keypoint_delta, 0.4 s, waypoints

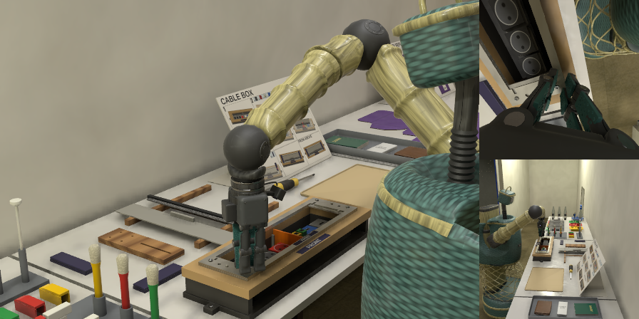R 7 598 1231, 1 100 0, 31 0 -95, 17. Base. Camera 698, -1 30 95, 100 2 0

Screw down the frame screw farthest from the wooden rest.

R494500506477501478522501522 B500500500
